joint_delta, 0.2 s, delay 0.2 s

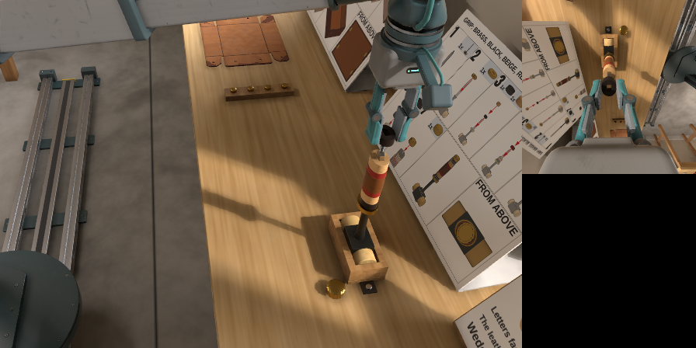R joints 22 104 202 208 0 -104 -113, 830 -319 274, 0 0 -100, -100 -1 0, 24. Torso joints 586. Camera 570 -795 703, 13 69 -71, 99 -17 2

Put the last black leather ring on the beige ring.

R501498499499496504502494
